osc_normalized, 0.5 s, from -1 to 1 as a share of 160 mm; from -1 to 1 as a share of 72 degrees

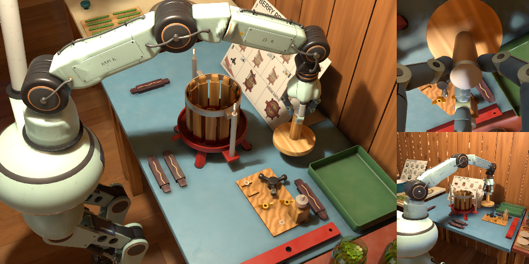R 603 -250 177, 0 0 -100, 47 -88 0, 25, tips 0 -19 145, 21 13 145, -15 8 145. Base. Camera -53 -998 1136, 28 62 -73, 91 -42 -1

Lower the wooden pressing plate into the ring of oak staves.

[-0.297, 0.245, 0.633, -0.001, -0.002, 0.000, 0.86, 0.000, 0.000, 0.000, 0.000, 0.000, 0.000, 0.000, 0.000, 0.000, 0.000, 0.000, 0.000]
